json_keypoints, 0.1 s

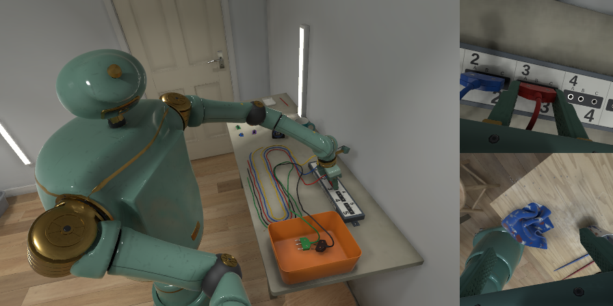R 389 -417 206, 0 0 -100, 0 -100 0, 110. L 577 428 44, 23 10 -97, 38 -93 0, 44. Base. Camera 453 -424 839, -28 76 -59, 96 24 -14
{"right": {"points": [389.5, -416.9, 326.4, 389.3, -352.0, 206.4, 389.3, -482.0, 206.5]}, "left": {"points": [548.9, 416.2, 160.4, 588.7, 398.5, 44.1, 564.6, 457.7, 44.4]}, "base": [0.0, 0.0, 0.000]}

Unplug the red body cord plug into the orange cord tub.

{"right": {"points": [387.7, -417.9, 326.6, 387.7, -352.9, 206.6, 387.7, -482.9, 206.6]}, "left": {"points": [548.2, 416.6, 176.4, 586.7, 404.0, 60.3, 566.4, 454.0, 60.7]}, "base": [0.0, -0.1, 0.000]}
